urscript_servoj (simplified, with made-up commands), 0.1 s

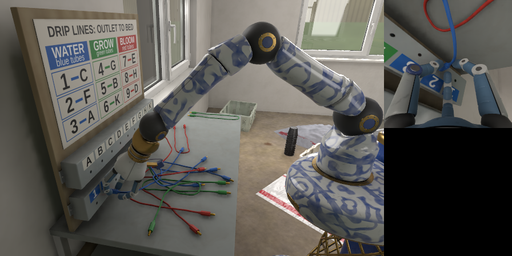R joints 11 51 11 83 -46 23 -50, 720 -87 69, 47 -19 -86, 17 98 -12, 22, tips 0 -19 147, 16 9 147, -17 9 147. Torso joints 513. Base. Camera 608 530 529, -16 -90 -40, -98 18 0
servoj([0.1965, 0.8848, 0.1909, 1.4516, -0.7991, 0.3967, -0.8656])
rq_move(216)
set_thumb([0.000, -0.019, 0.147])
set_index([0.016, 0.009, 0.147])
set_middle([-0.017, 0.009, 0.147])
set_torso([0.513])
set_base([0.000, 0.000, 0.0000])

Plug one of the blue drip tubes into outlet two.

servoj([0.2199, 0.8624, 0.2193, 1.4983, -0.8315, 0.3967, -0.9585])
rq_move(218)
set_thumb([0.000, -0.018, 0.146])
set_index([0.015, 0.009, 0.147])
set_middle([-0.016, 0.009, 0.146])
set_base([0.000, 0.000, -0.0006])
